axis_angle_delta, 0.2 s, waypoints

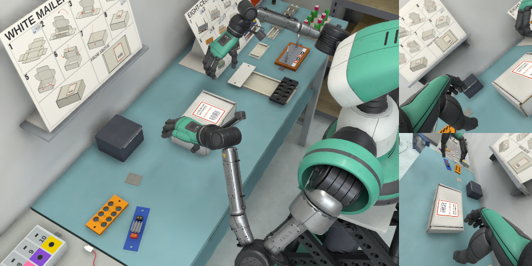R 546 -158 1018, -1 -5 -100, 48 88 -5, 72, tips 15 3 124, 21 90 125, 4 90 126, -12 90 121, -27 90 109. L 499 187 1029, 35 -7 -93, -92 16 -36, 71, tips 15 -3 125, 21 -89 125, 4 -90 125, -13 -90 122, -27 -92 108. Base. Camera 10 925 2062, 33 -57 -75, -87 -50 -1

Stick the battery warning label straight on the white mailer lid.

right position: -1.0 -3.3 0.6; rotation: -0.04 0.23 -0.97 6.7; thumb: 0.0 0.0 0.0; index: 0.0 0.1 0.0; middle: 0.0 0.0 0.0; ring: 0.0 0.0 0.0; little: 0.0 0.0 0.0
left position: -0.2 0.3 -0.1; rotation: 0.09 0.98 -0.16 1.5; thumb: 0.0 0.0 0.0; index: 0.0 0.0 0.0; middle: 0.0 0.0 0.0; ring: 0.0 0.0 0.0; little: -0.1 0.0 0.0
base: 0.0 0.0 0.0
